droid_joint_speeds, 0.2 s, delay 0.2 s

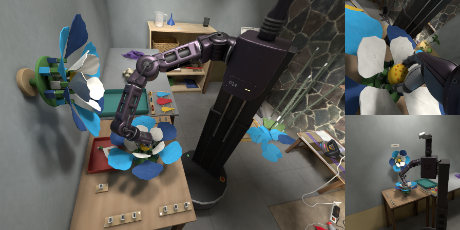R joints 75 39 -123 58 -46 75 38, 425 -257 146, 0 0 -100, -82 57 1, 46, tips 12 10 104, 19 70 105, 5 68 105, -8 36 48, -18 35 43. Torso joints 845. Base. Camera 742 70 809, -61 -37 -70, -60 80 10

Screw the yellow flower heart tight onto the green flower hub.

[-0.03, 0.61, 0.04, 0.80, 0.29, -1.36, 1.33, 0.60, -0.007, -0.058, 0.023, -0.001, 0.030, 0.005, 0.002, 0.030, 0.008, 0.000, 0.000, 0.000, 0.000, 0.000, 0.000, 0.000, 0.000, 0.000, 0.00]
